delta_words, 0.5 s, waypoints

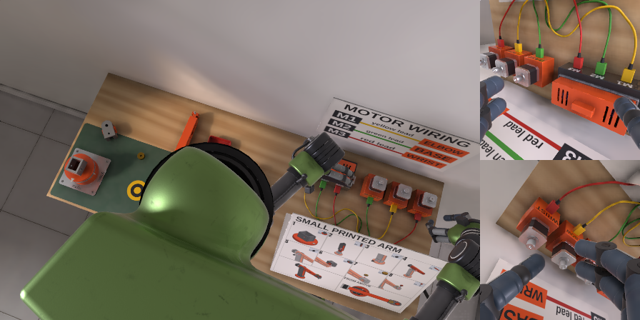R 559 1094 137, -8 93 35, -88 10 -47, 28, tips 0 -23 145, 12 22 147, -12 22 146. L 255 1093 272, 53 84 -10, -79 54 31, 105, tips 0 62 145, 12 -61 147, -12 -60 147. Base. Camera 1285, -1 96 28, 100 1 0

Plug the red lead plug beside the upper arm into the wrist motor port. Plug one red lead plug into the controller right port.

R up 2 near 1 tipaway 1 ccw 1 tipright 2t500500500i500500500m500500500 L up 1 away 3 tipaway 0 close 1t500500501i500500501m500500500 B500500500
